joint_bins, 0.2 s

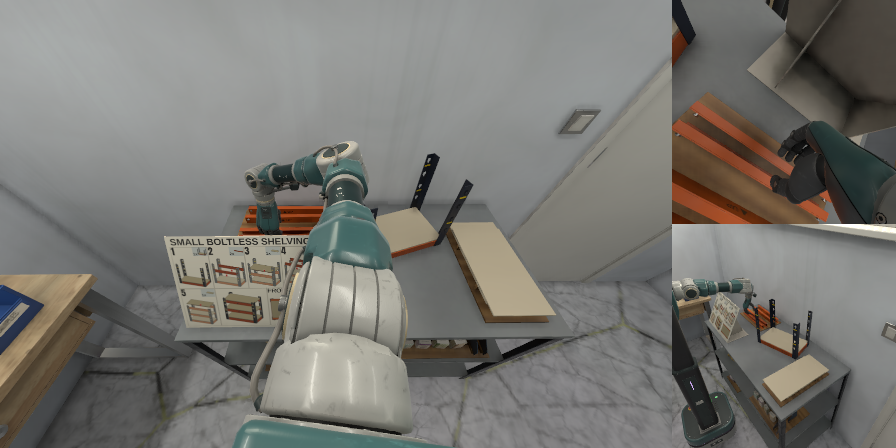R joints 9 81 -32 65 -80 72 58, 334 -631 103, 5 -45 -89, -11 88 -45, 28, tips 15 25 124, 21 68 125, 4 69 125, -12 69 122, -28 71 109. Torso joints 813. Base. Head -84 47. Camera 60 -87 734, 7 -67 -74, -99 -10 0

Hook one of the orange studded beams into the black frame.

129 123 127 124 125 127 126 76 128 128 128 128 128 128 128 128 128 128 128 128 128 128 128 128 128 128 128 128 128
